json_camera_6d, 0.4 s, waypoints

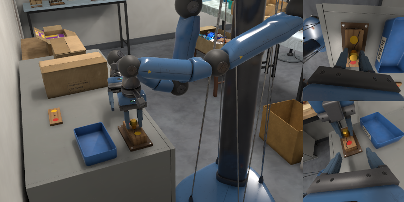R -110 18 1244, 18 88 -44, -98 13 -15, 75. L -64 82 1154, 4 88 47, -97 14 -18, 35. Base. Camera 1574, -4 -88 -47
{"right": {"position": [-0.110, 0.018, 1.244], "rotation": [0.072, -0.456, -0.887, -0.981, 0.131, -0.146], "gripper": 0.075}, "left": {"position": [-0.064, 0.082, 1.154], "rotation": [0.224, 0.453, -0.863, -0.974, 0.140, -0.179], "gripper": 0.035}, "base": [0.000, 0.000, 0.000]}

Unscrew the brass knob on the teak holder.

{"right": {"position": [-0.110, 0.018, 1.244], "rotation": [0.072, -0.456, -0.887, -0.981, 0.130, -0.146], "gripper": 0.075}, "left": {"position": [-0.065, 0.083, 1.155], "rotation": [-0.593, 0.402, -0.698, -0.804, -0.252, 0.538], "gripper": 0.015}, "base": [0.000, 0.000, 0.000]}
